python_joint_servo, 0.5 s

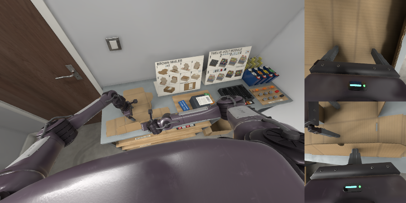R joints 45 36 -102 103 -12 -51 110, 383 -24 48, 45 22 -87, 13 -97 -18, 0. L joints 48 19 -73 56 -59 -18 23, 503 66 17, 1 -26 -97, -100 -4 0, 105. Torso joints 883. Base. Head -12 58. Camera 119 -14 779, 52 -11 -85, -21 -98 0
right.servo_j([0.788, 0.622, -1.789, 1.797, -0.216, -0.897, 1.919])
right.gripper.move(0.000)
left.servo_j([0.830, 0.337, -1.272, 0.983, -1.021, -0.321, 0.403])
left.gripper.move(0.105)
torso.move(0.883)
base.move(0.000, 0.000, 0.000)
head.move(-0.211, 1.012)

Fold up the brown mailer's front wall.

right.servo_j([0.790, 0.589, -1.770, 1.715, -0.227, -0.848, 1.916])
left.servo_j([0.823, 0.326, -1.283, 0.956, -1.003, -0.313, 0.378])
torso.move(0.881)
